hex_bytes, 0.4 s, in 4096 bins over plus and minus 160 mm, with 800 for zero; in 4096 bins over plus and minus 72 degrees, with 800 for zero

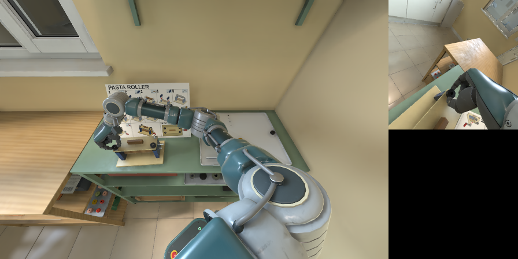R -356 493 312, 3 100 1, -92 3 -39, 8, tips 14 31 124, 15 66 125, 6 44 70, -10 40 62, -21 39 56. Base. Head -39 50. Camera 619, 0 77 64, 100 0 0

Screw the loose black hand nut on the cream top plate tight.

800810804801800D02FFF8008008008008008008018017DE8027FE7DE7F88027ED800800800800800
